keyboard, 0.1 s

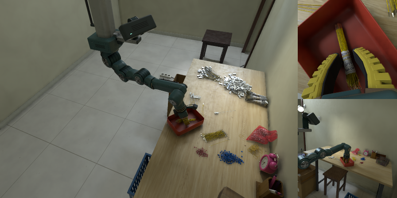R 219 905 693, 37 93 4, 11 0 -99, 28. Base. Camera 919, -2 71 70, 100 2 0

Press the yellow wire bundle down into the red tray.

> x1
